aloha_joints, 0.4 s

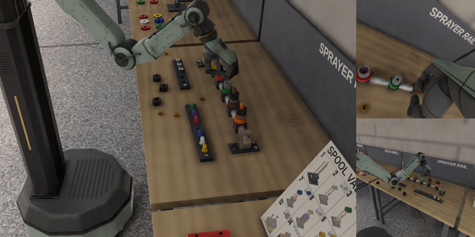R joints 24 39 93 4 -106 -7, 680 -229 958, -17 5 -98, 95 -25 -17, 6, tips 22 38 129, 24 75 131, 8 52 90, -13 48 80. Torso joints 580. Base. Camera 501 -1509 1685, 2 82 -58, 100 -3 -1
[0.415, 0.684, 1.629, 0.076, -1.846, -0.118, 0.05, 0.022, 0.038, 0.129, 0.024, 0.075, 0.131, 0.008, 0.052, 0.090, -0.013, 0.048, 0.080, 0.580, 0.000, 0.000, 0.000]

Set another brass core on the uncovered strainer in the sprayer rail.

[0.323, 0.598, 1.744, -0.103, -1.883, 0.163, 0.13, 0.022, 0.033, 0.129, 0.023, 0.080, 0.131, 0.008, 0.052, 0.090, -0.013, 0.048, 0.080, 0.580, 0.000, 0.000, 0.000]
